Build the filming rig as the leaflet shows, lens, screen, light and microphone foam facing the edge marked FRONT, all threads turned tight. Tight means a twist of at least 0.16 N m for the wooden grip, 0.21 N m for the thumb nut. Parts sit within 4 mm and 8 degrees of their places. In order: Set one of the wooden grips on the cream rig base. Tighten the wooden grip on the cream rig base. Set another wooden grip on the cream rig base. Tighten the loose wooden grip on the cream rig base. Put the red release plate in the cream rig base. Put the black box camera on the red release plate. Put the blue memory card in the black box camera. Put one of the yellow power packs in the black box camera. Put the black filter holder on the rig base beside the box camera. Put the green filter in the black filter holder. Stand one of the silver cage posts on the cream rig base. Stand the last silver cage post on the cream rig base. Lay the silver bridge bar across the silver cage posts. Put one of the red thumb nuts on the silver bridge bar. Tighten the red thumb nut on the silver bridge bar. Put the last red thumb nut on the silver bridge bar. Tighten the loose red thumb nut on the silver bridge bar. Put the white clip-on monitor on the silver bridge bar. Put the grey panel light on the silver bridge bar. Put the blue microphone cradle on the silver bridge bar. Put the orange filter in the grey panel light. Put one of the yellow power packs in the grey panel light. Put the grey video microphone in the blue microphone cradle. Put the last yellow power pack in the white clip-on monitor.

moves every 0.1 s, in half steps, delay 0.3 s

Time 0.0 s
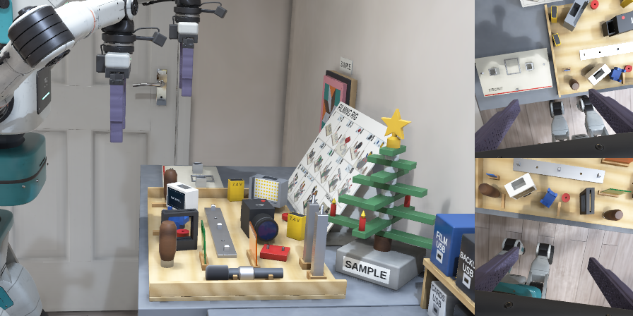C514 R440578598500600500513500401128e422522526 L469564675500600500513500401128e411510720

hold
R500494500 L500494500
R500480500e500482500 L500480500e500482500
R500464500e500464500 L500464500e500464500
R500454500e500456500 L500454500e500456500
R500452500e498456501 L500452500e500456497
R500456500e500458500 L500456500e499458498
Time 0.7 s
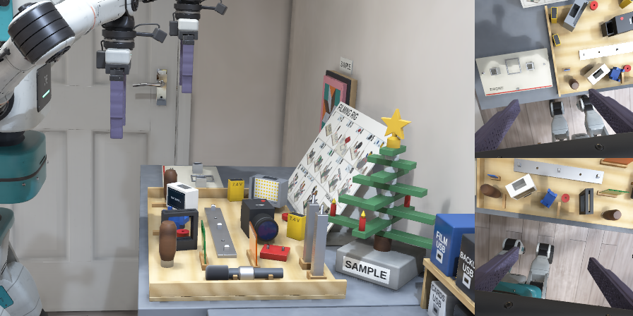C514 R441573598500600500513500401128e422518527 L470559675500600500513500401128e411506720

R500464500e500462500 L500464500e501460502
R500478500e502470499 L500478500e501470504
R500494500 L500494500
hold
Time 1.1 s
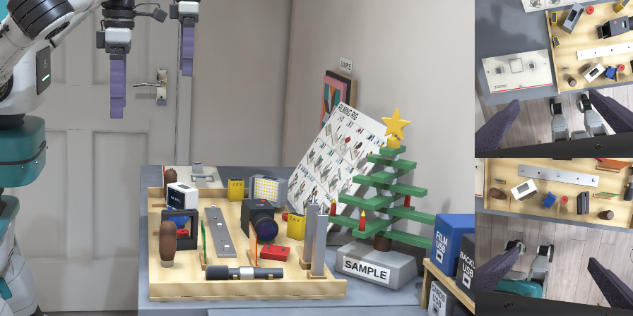C514 R440563598500600500513500401128e422509527 L469550675500600500513500401128e411496720

hold
hold
hold
B499500498
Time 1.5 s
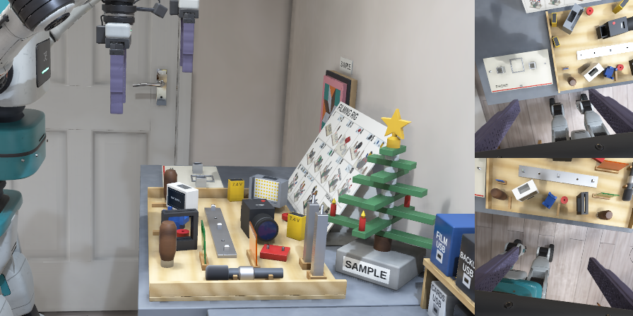C514 R441563598500600500513500401128e422508526 L470549675500600500513500401128e411495721

B494500490
B488500480
B482501469
L498498497 B476501460
B471501451
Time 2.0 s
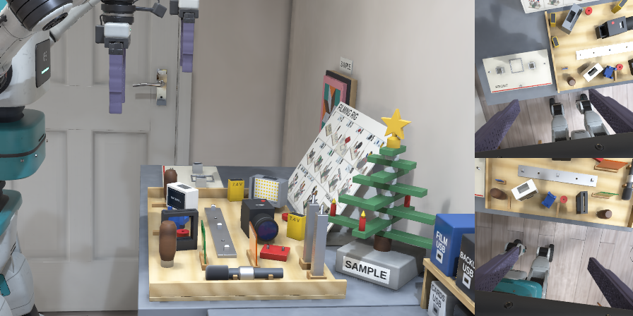C514 R440563597500600500512500401128e419508525 L469549674500600500512500401128e411495720

B466501443
R498500497 L498498497 B462502436
B459503430
R497498500 B457503426
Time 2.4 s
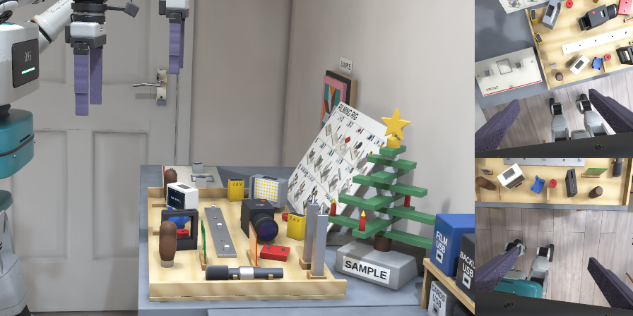C514 R422563585500600500498500400128e387508515 L462549656500600500498500400128e411495708

B455503423
B454504422
L500500500 B454504422
B455503423
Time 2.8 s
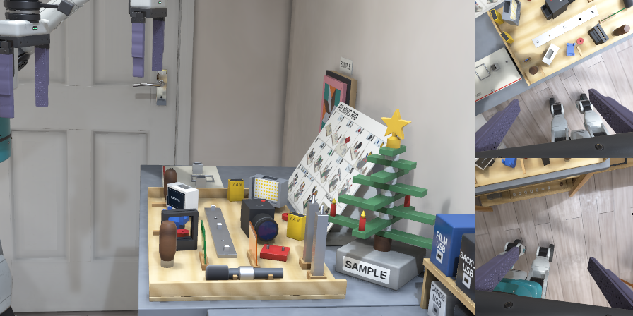C514 R391563570500600500476500403128e341508510 L446549631500600500476500403128e407495693

B457503426
B460503431
B463502437
B467502443
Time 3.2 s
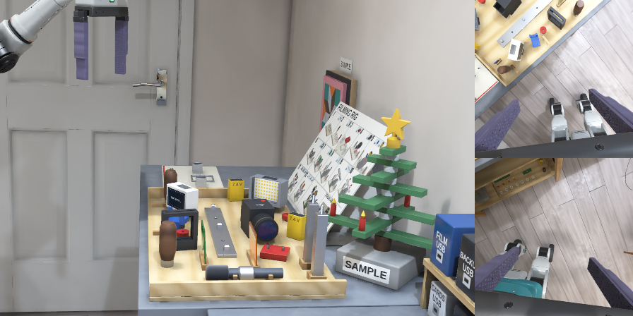C514 R354563563500600500454500411128e292508517 L422549609500600500454500411128e400495678

L501500502 B471501451
R503500500 B477501460
B483500470
B488500480
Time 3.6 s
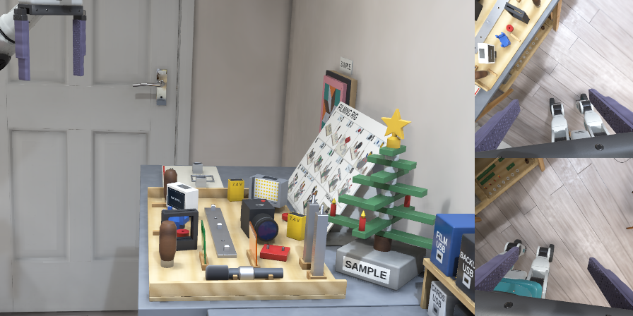C514 R325562564500600500438500422128e258508529 L401549596500600500438501422128e392495669

L504502499 B494500490
R503500500 L504502502 B501500498
L504502502 B509500501
B517500500
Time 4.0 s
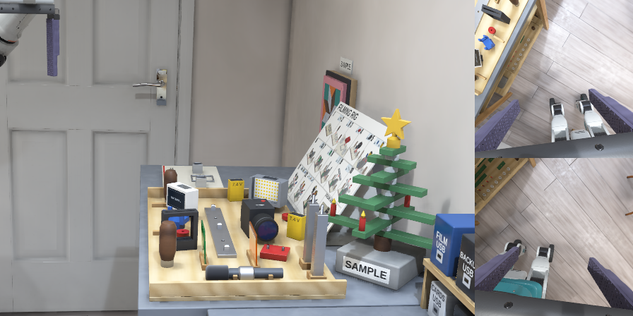C514 R313562566500600500432500427128e245508535 L391549592500600500432500427128e389495666

B525500499
B532500500
R502502499 B539500500
B546500500
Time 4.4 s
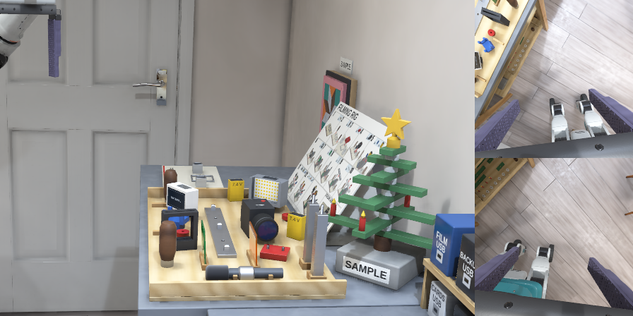C514 R317562563500600500432500427128e251508531 L395549589500600500432500427128e394495662

B552500499
B556500500
B560500500
L500500500 B564500500
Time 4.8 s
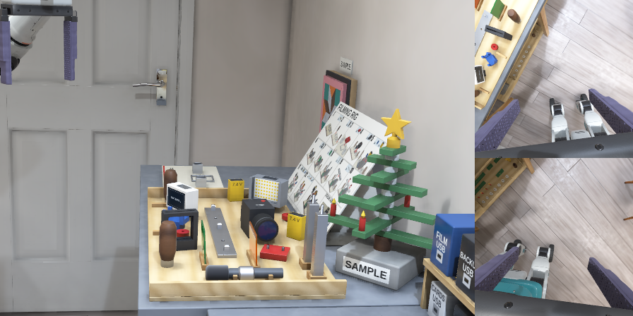C514 R328562552500600500432500427128e261508521 L406549579500600500432500427128e404495653

B567500499
B569500500
B570500500
B570500500
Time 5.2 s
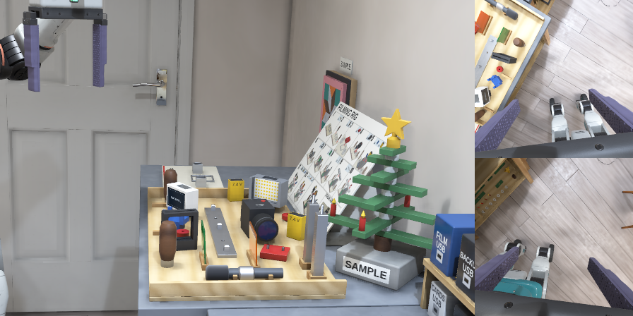C514 R350563532500600500432500427128e286508498 L428549558500600500432500427128e429495629

B569500499
B567500500
B564500500
B561500500
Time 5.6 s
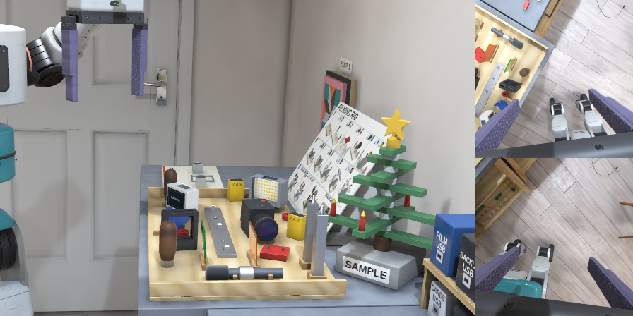C514 R370563513500600500432500427128e303508482 L448549539500600500431500427128e446495613

B556500500
B551500500
B546500499
B539500499
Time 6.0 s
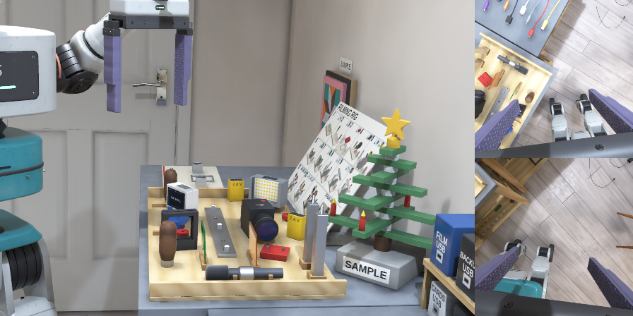C514 R393563491500600500431500427128e328508458 L471549517500600500431500427128e471495589

B532500500
B525500500
B517500500
B509500500
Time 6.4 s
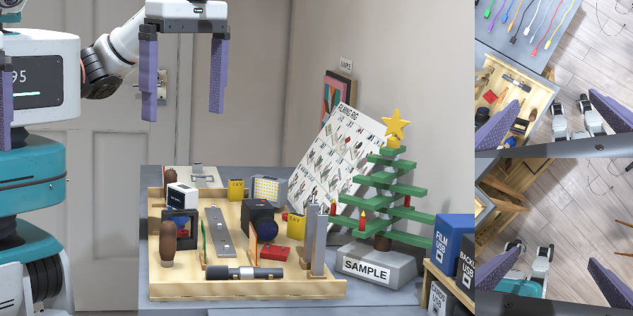C514 R407563478500600500431500427128e341508446 L485549504500600500431500427128e484495577

B503500502
B500500508
B500500518
B500500528
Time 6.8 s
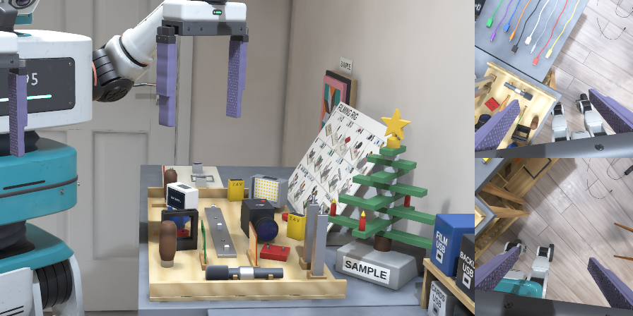C514 R412563473500600500431500427128e345508443 L490549499500600500431500427128e488495574

R503500500 B500500538
L501500502 B500500547
B501500554
L501500502 B501500561
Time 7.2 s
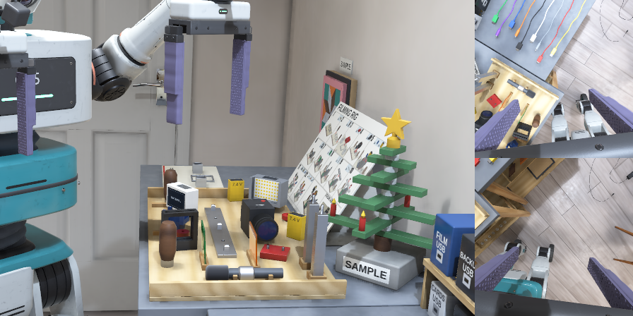C514 R417563475500600500436500423128e354508440 L493549506500600500436500423128e487495582

L501500502 B500500567
R501500502 B500500572
B500500576
B500500578
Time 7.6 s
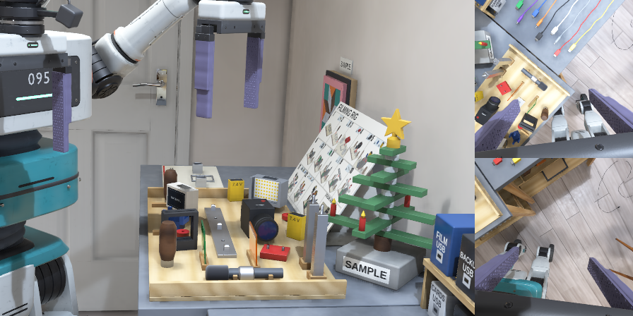C514 R432563482500600500451500413128e377508436 L502549526500600500451500413128e481495601

B500500579
B500500579
B500500578
B500500575
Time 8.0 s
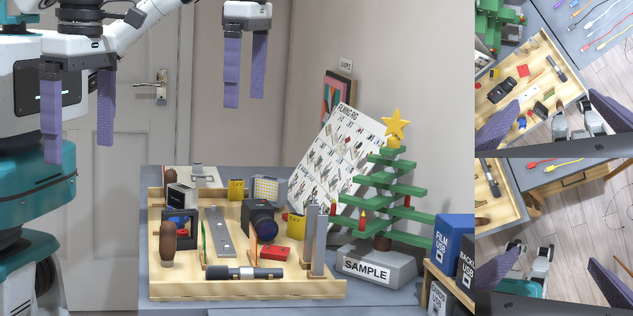C514 R450563496500600500472500404128e408507439 L507549555500600500472500404128e470495623

B500500570
B500500565
B500500559
B500500552
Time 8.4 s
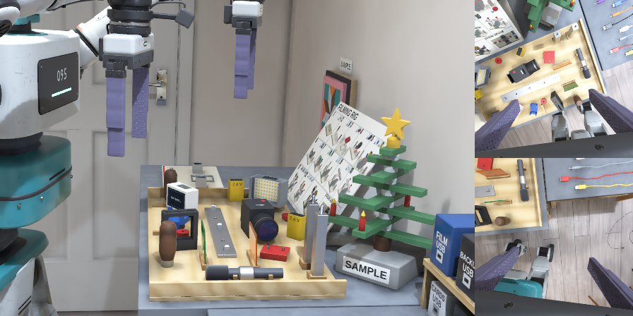C514 R463563513500600500496500400128e436507447 L505549584500600500496500400128e453495641

B500500543
B500500534
R500500497 L500500497 B500500525
B500500515
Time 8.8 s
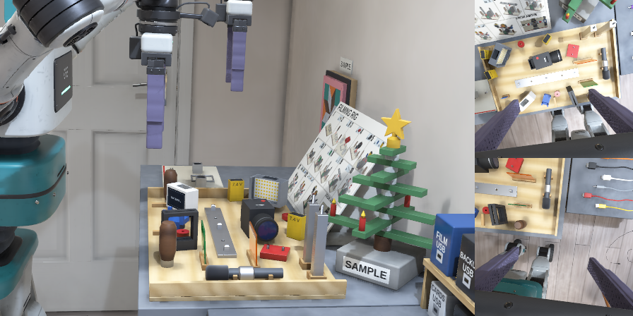C514 R471563528500600500513500401128e453507457 L499549605500600500513500401128e440495651

R500500497 B501500506
L502500499 B510500500
B524500499
B532500500
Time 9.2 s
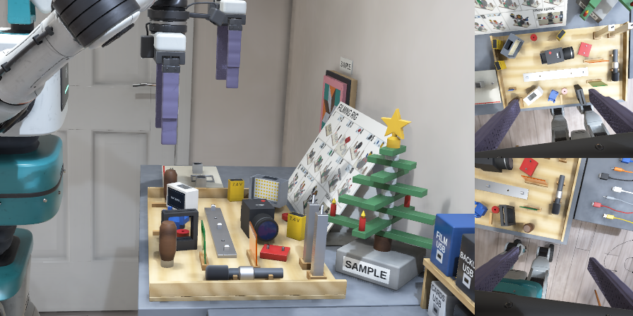C514 R473563534500600500520500402128e459508461 L496549612500600500519500402128e435495654

B529500500
B516500500
hold
hold
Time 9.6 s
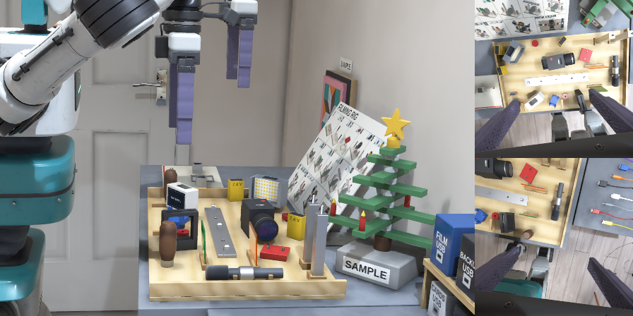C514 R483563535500600500519500402128e470508463 L507549614500600500519500402128e447495656

hold
hold
hold
hold
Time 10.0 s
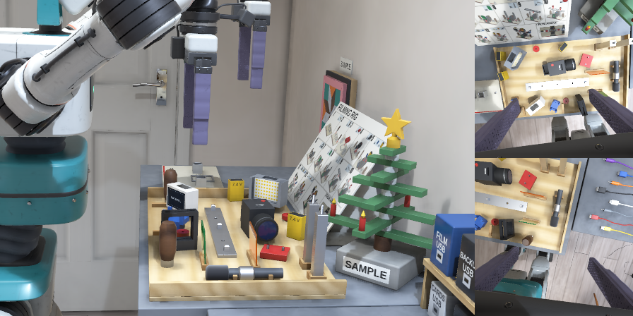C514 R484562535500600500519500402128e471508463 L508548614500600500519500402128e448495656

hold
Le508512507
Le517528515
Le524536517
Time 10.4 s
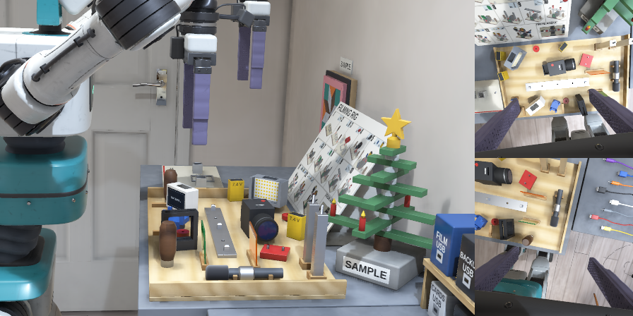C514 R485563536500600500519500402128e471508463 L509549614500600500519500402128e448495656

Le524538514
Le524538511
Le525540509
Le524540504
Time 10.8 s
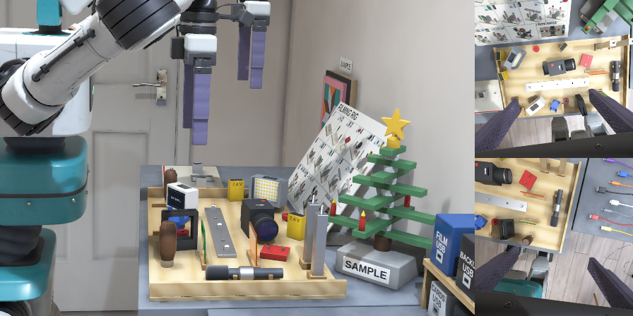C514 R485563536500600500519500402128e471508463 L509549614500600500519500402128e451500658

R504502492500502500500 L498504497500496500460e517530502
R513506474500506500500 L492512486500484500460e504508502
R524514453500512500500 L485524474500470500460e491486502
R532520431500518500500 L477534465500456500460e490482500
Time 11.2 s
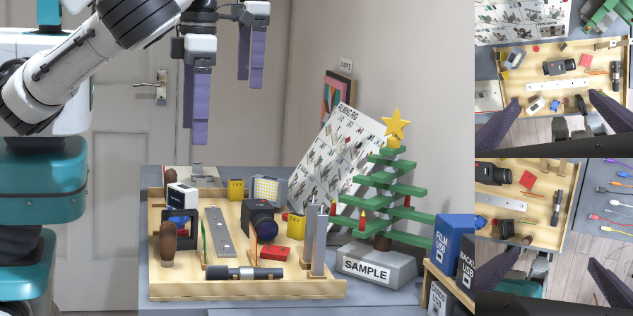C514 R485563535500600500519500402128e470508462 L509549614500600500520500402128e457510661

R535522416500522500500 L472540458500444500460e494490499
R532524408500524500500 L471544454500440500467e500498497
R525524406499524498500 L469546451498438501500e502498493
R518524404499524498500 L469546451498438501500e503496490
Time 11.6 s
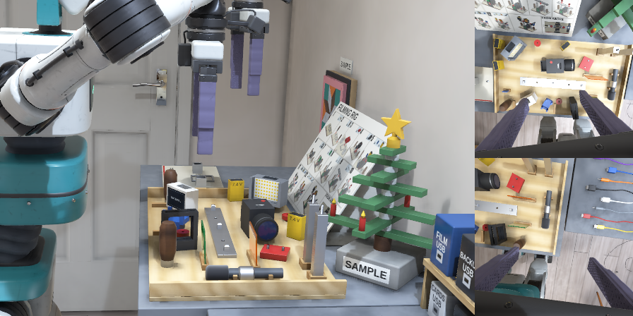C514 R491566524500600500509500400128e465516452 L505555608500600500545500411088e455507661

R514524405497522500500 L468546454498438501500e503494488
R507524405497522500500 L468546454498436501500
R503520416497520500500 L470546452500436500500e510502484
R500516436499516498500 L470546452500438500500
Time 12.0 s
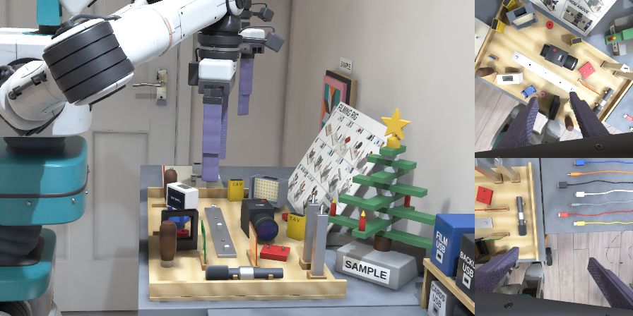C514 R496571505500600501492501400128e458525443 L499564599500600501577500436055e456507659

R499510457499510498500 L470546452497438500500
L468546454497438500500
R499500496 L468544454500438500500
R500500500498500501500 L470544452500438500500
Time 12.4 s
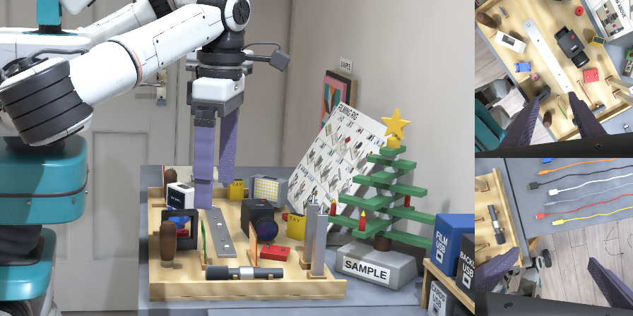C514 R496575488500600501478501402128e448535436 L492574588500600501598500479055e458506655

L470546452498438501500e505488458
L470546452497436500500
L470546452499436498500
L470546452500438500500
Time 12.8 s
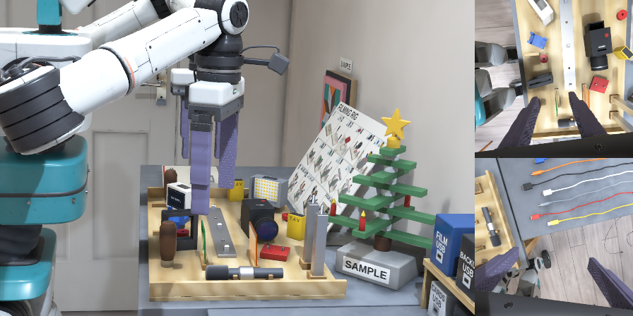C514 R496576485500600500476500403128e447536436 L484586577500600501595500532055e460504645

L468546454500440500500
L470546455499440498500
L473544460499446498500
L481540469498460501500
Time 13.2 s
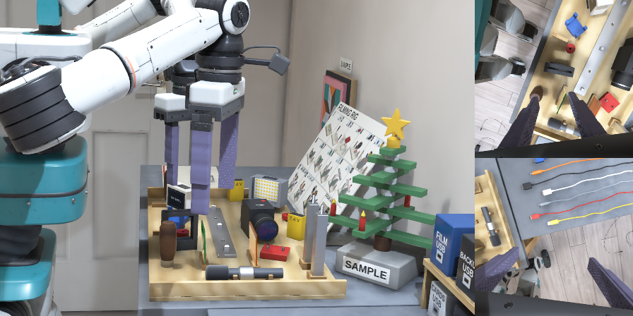C514 R496576485500600500476500403128e447536436 L478596566500600501569500572055e461502632

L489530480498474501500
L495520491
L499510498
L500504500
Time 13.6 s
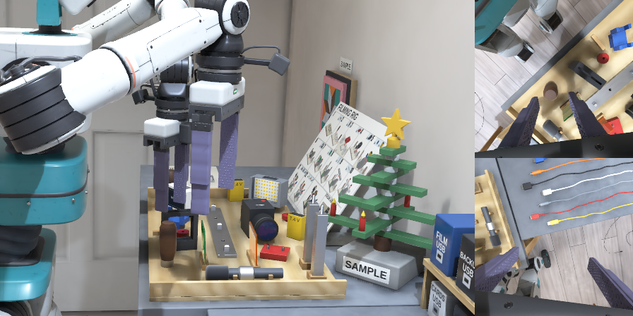C514 R496576485500600500476500403128e447536436 L473605558500600500540500592055e461502623

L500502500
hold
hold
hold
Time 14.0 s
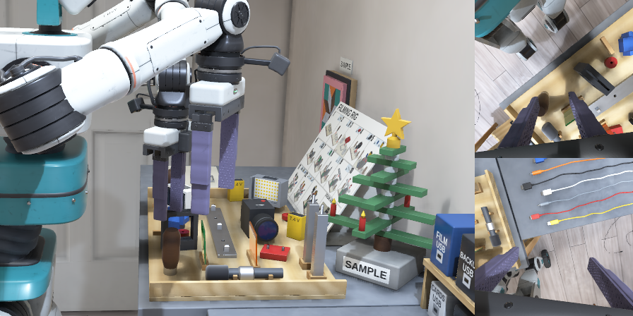C514 R496576485500600500476500403128e447536436 L472607558500600500537500593055e462503622

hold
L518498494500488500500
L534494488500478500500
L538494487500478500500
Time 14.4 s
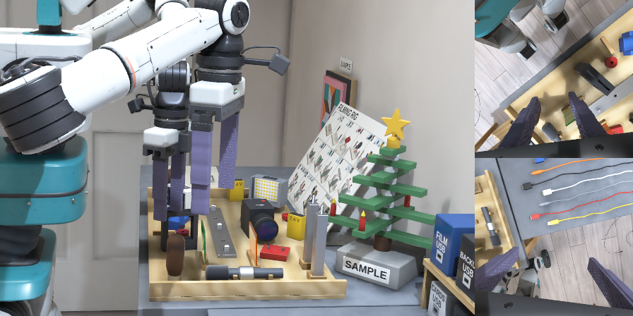C514 R496576485500600500476500403128e447536436 L472608558500600500537500593055e462503622

L534496491499480498500
L521498494499488498500
L505498496500496500500
L499500498
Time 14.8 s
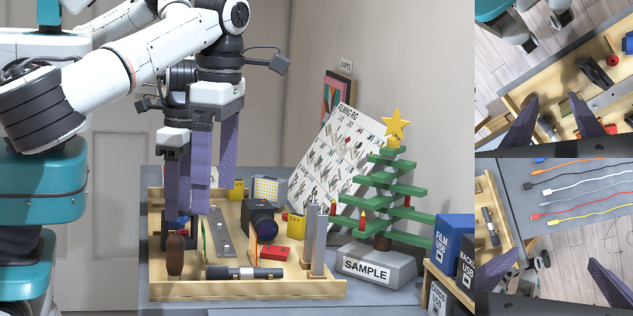C514 R496576485500600500476500403128e447536436 L479606556500600500524500597055e462504620

hold
B500500499
B500500489
B500500472
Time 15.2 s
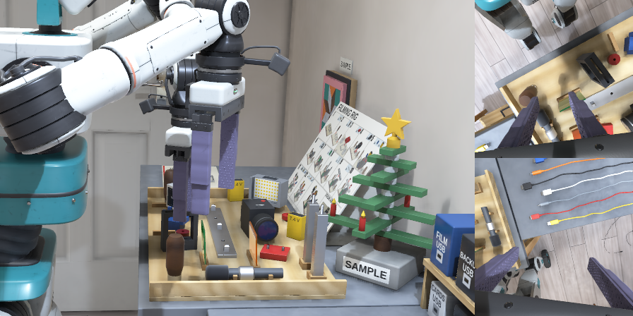C514 R496576485500600500476500403128e447536436 L480606555500600500520500598055e462505620

R499500498 B500500456
R498500497 B500500449
B500500454
B500500468
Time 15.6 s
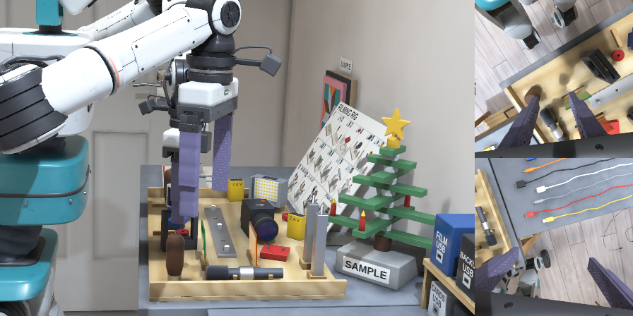C514 R492576480500600500471500404128e442536434 L480606550500600500526500597055e464504617

hold
R502500503
hold
hold
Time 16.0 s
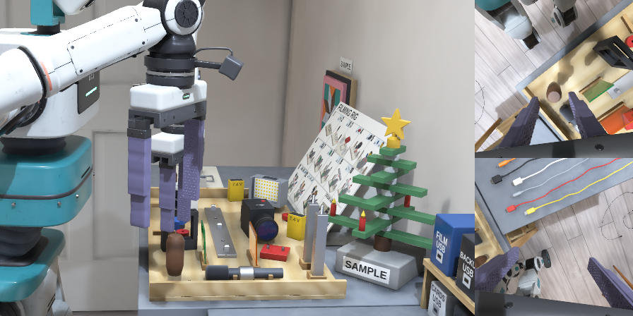C514 R480576468500600500459500409128e423536429 L477606540500600500537500593055e471504607

hold
hold
L499500498
L499502498
L500506500
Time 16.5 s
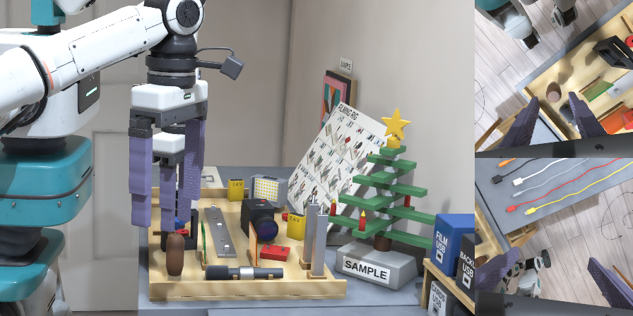C514 R481576469500600500460500408128e424536429 L478606541500600500537500593055e471504607

L500506500
L500504500
L500502500
hold
hold
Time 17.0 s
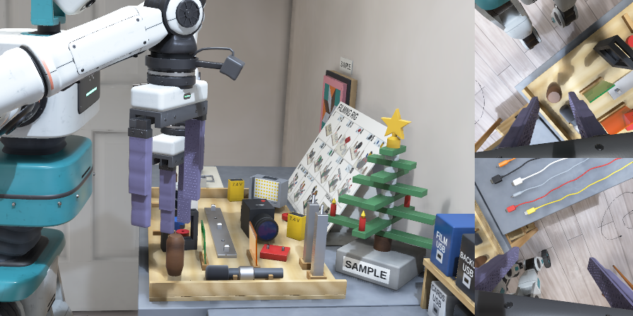C514 R481576469500600500460500408128e424536429 L477607540500600500537500593055e471505607

L500518500
L501538502
L501548502
L500548500500502500500
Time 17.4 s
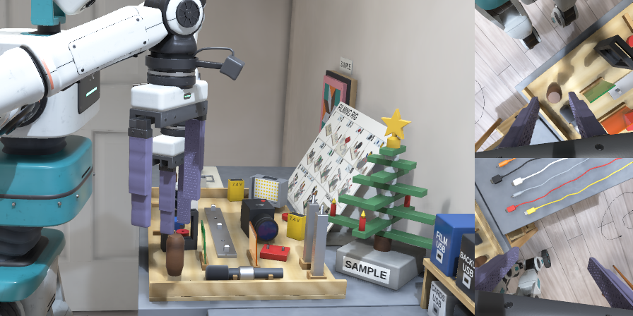C514 R481576469500600500460500408128e424536429 L477608540500600500537500593055e471505607

L500540500
L500526500e510520497
L500512500
L500504500
